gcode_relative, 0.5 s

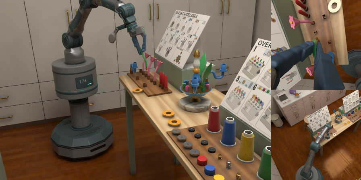R 754 94 948, 26 18 -95, -76 -56 -31, 7. Base. Camera 2015 -895 1330, -75 55 -36, 61 79 -5

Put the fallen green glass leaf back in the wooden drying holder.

G91 G1 X30.4 Y0.4 Z-20.0 A0.8 B-0.3 C21.3 S0.5
